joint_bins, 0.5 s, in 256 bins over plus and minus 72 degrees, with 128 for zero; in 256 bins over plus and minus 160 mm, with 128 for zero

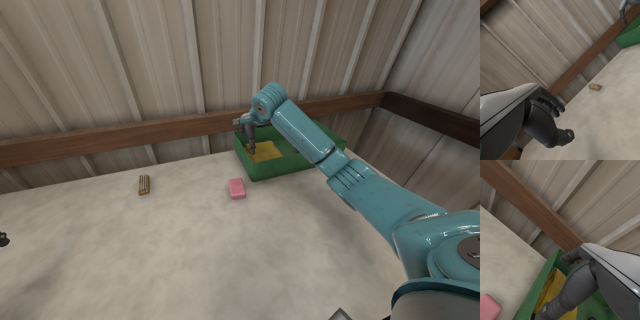R joints 60 40 -25 93 30 -90 34, 632 -367 154, 7 -2 -100, 95 -30 7, 96, tips 15 -12 123, 21 106 124, 4 106 126. L joints 42 67 -30 132 43 -54 39, 522 243 176, 38 -14 -91, -86 31 -41, 37, tips 15 -21 124, 21 -73 125, 4 -73 125. Torso joints 242. Base. Head -32 38. Camera 168 -46 508, 67 -42 -62, -53 -85 0

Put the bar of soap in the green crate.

122 124 125 145 122 115 143 255 128 128 128 128 128 128 128 128 128 128 128 128 128 128 128 128 100 128 128 128 128 128 128 128 128 128 128 128 128 128 128 128
